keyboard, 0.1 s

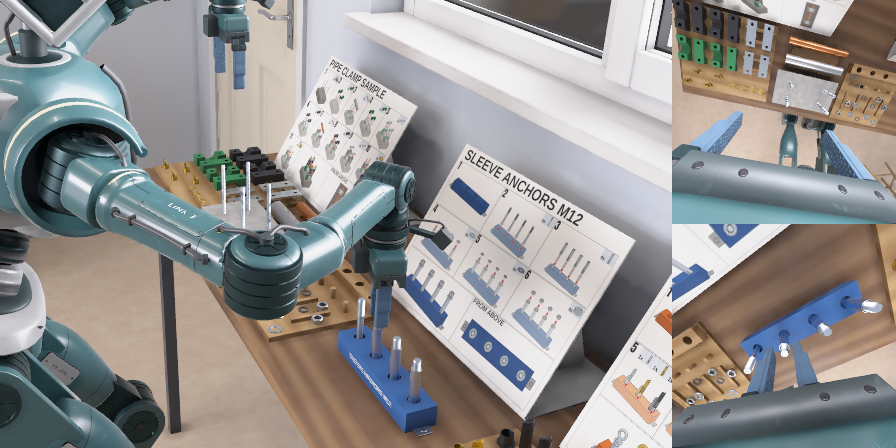R 89 678 1140, -1 100 0, 14 0 -99, 24. L -188 458 1645, 0 100 0, 40 0 -92, 110. Base. Camera 1547, 1 42 91, 100 -4 0

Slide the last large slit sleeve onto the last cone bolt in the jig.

R> a2 r9 w6
